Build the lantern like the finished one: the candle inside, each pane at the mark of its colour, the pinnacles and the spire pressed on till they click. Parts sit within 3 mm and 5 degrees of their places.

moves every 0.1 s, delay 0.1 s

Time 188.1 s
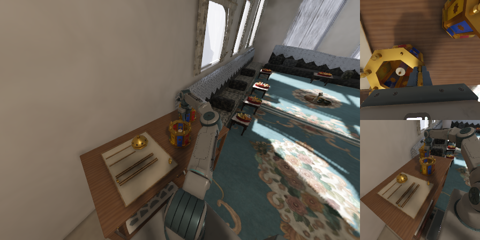C538 R505654450500600500573500568011e539595371

R501501503
R501500503
hold
R501499503
hold
R501499503500500500519
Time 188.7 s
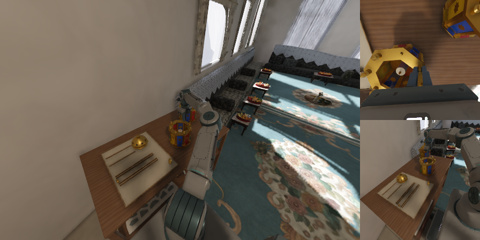C538 R505654449500600499573500568011e539595370

hold
hold
hold
hold
hold
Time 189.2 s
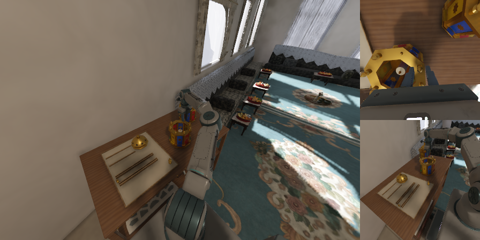C538 R505654449500600499573500568030e539595370

R500499502
R500489502
R498478500
R488472490
R477475478
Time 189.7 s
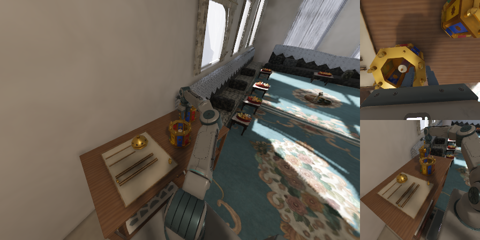C538 R503646447500600500573500568030e539590368

R468485468
R463496464
R462505463
R462508462
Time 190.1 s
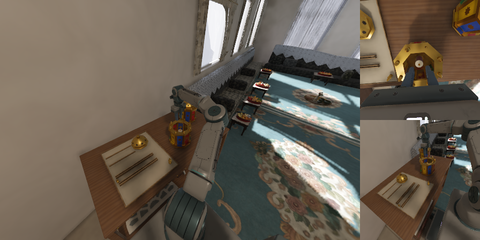C538 R491642434501600500573500568030e542583364

R462510462
R461511462
R461512462
R462511462e487486499
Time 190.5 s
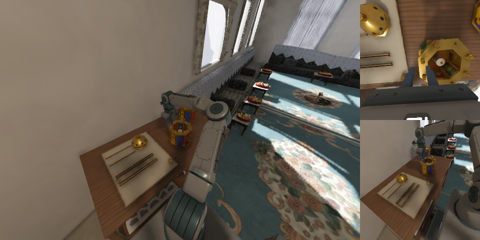C538 R475646418501600500573500568030e543578362

R462511462
R462511463
R462511462
R462511462
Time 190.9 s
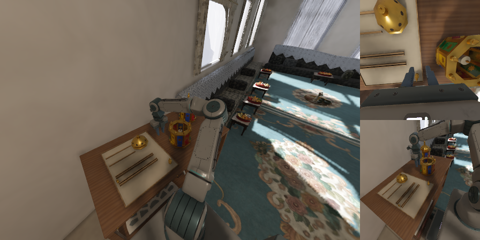C538 R457651400501600500573500568030e537574362

R462512462
R462512462
R462512462e462494507
R462512462500500501500
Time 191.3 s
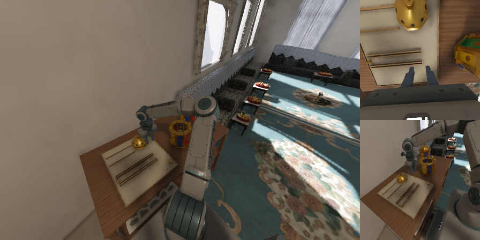C538 R442655383501600500573500568030e527572365

R462513463
R463513463
R463514462
R463515462
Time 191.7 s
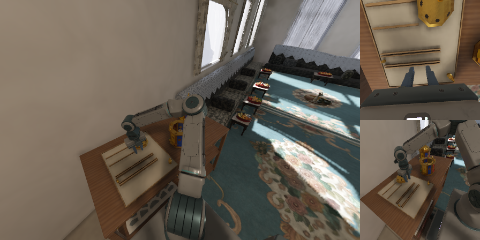C538 R428660369500600500573500568030e517572366

R463517463
R464518463e442508502
R464520464
R465523465
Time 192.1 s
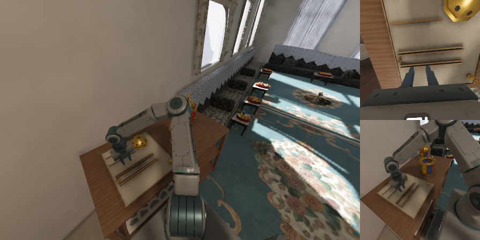C538 R411667352500600500574500568030e495575368

R468527468
R473529472
R482527482
R490522491
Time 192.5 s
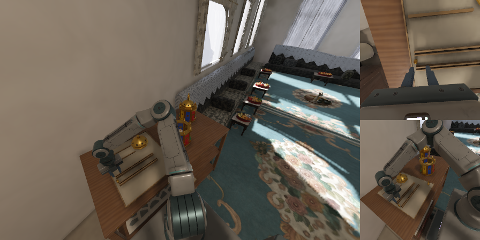C538 R400677341501600500574500568030e482579368

R498513497
R500505500
hold
hold
R501508501
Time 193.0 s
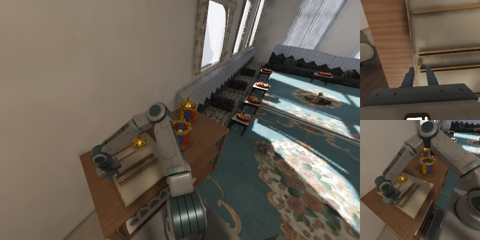C538 R399682339500600500573500568030e477582368

R501515501
R501521500
R501522500
R501519501
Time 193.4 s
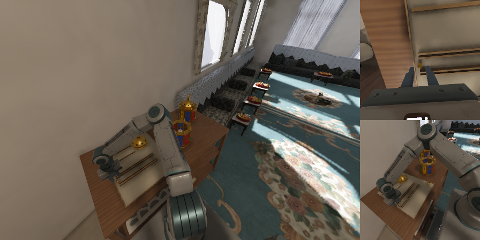C538 R399686339500600500573500568030e475585368

R501513501
R501507501
hold
hold
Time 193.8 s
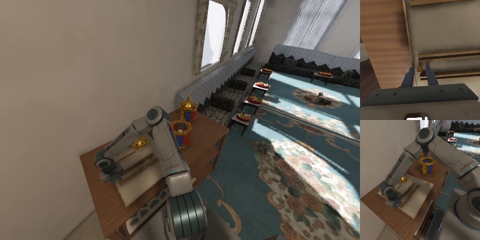C538 R399692339500600500574500568030e474588369

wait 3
R501500500
hold
hold
R501501501
hold
R501501501500499500470
hold
